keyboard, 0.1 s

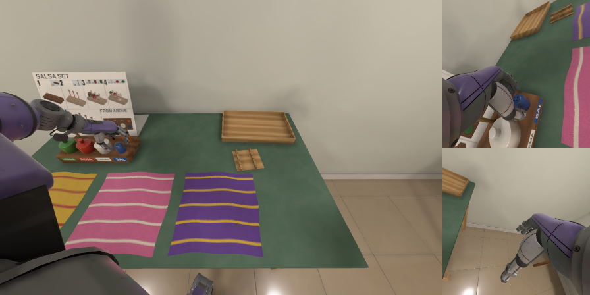R 572 223 58, 0 100 0, 47 0 88, 96, tips 15 -12 123, 21 106 124, 4 106 125, -13 107 122. L -433 453 421, 0 100 0, -70 0 -71, 48, tips 16 -15 125, 24 -77 125, 6 -78 126, -10 -40 66. Base. Head 28 48. Camera 535, 0 74 67, 100 0 0

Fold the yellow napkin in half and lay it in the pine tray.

L> d2 r19 s1 x1
